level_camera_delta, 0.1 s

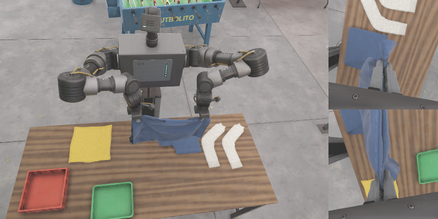R -69 994 619, 9 100 1, 14 0 -99, 4. L 292 994 647, 18 98 2, 13 0 -99, 5. Base. Camera 2239, 6 82 57, 100 -8 0

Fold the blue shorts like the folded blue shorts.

R500504500500500500496 L500504500500500500497 B500500500
